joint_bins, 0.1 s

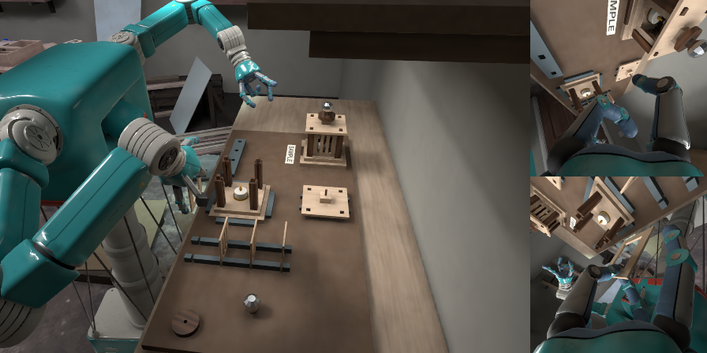R joints 31 73 -6 128 116 -79 -117, 338 -234 239, 5 68 -73, -99 10 3, 0, tips 0 -6 122, 76 0 121, 0 6 123, -76 0 121. L joints 91 82 -86 124 88 -36 -71, 471 190 218, 46 -52 -72, 75 66 0, 54, tips 0 33 124, -17 0 79, 0 -33 124, -94 0 111. Torso joints 485. Camera 519 -827 671, -3 81 -59, 100 3 -1

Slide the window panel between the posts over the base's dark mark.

148 121 116 127 124 128 142 1 128 128 128 128 128 128 128 128 128 128 128 128 128 128 128 128 128 128 128 107 128 128 128 128 128 128 128 128 128 128 128 128 128
